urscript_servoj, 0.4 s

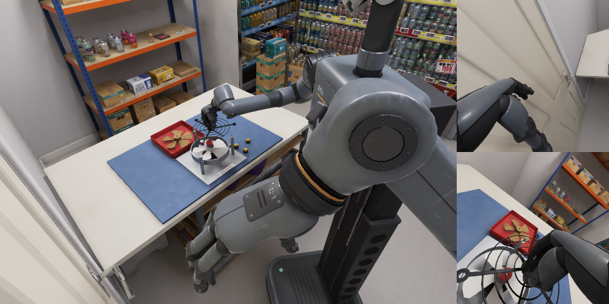R joints -13 46 -3 118 9 -87 77, 449 -468 207, 0 1 -100, 51 -86 -1, 26, tips 17 25 123, 25 67 125, 6 67 124, -13 42 57. L joints -5 88 50 121 94 -98 28, 430 416 615, 0 0 -100, -100 0 0, 96, tips 17 13 122, 29 -106 123, 6 -107 125, -18 -107 121. Torso joints 863. Base. Camera 459 601 946, -6 -76 -65, -99 12 -5
servoj([-0.2221, 0.8099, -0.0603, 2.0680, 0.1581, -1.5259, 1.3478]) # right
rq_move(187) # right
set_thumb([0.017, 0.025, 0.123]) # right
set_index([0.025, 0.067, 0.125]) # right
set_middle([0.006, 0.067, 0.124]) # right
set_ring([-0.013, 0.042, 0.057]) # right
servoj([-0.0888, 1.5371, 0.8776, 2.1059, 1.6385, -1.7018, 0.4961]) # left
rq_move(0) # left
set_thumb([0.017, 0.013, 0.122]) # left
set_index([0.029, -0.106, 0.123]) # left
set_middle([0.006, -0.107, 0.125]) # left
set_ring([-0.018, -0.107, 0.121]) # left
set_torso([0.863])
set_base([0.000, 0.000, 0.0000])

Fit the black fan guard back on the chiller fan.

servoj([-0.1567, 0.7870, -0.1319, 2.0386, 0.1278, -1.5492, 1.3796]) # right
rq_move(227) # right
set_thumb([0.019, 0.042, 0.118]) # right
set_index([0.024, 0.057, 0.122]) # right
set_middle([0.006, 0.058, 0.121]) # right
set_ring([-0.013, 0.041, 0.057]) # right
servoj([-0.0891, 1.5355, 0.8784, 2.1070, 1.6384, -1.7026, 0.4962]) # left
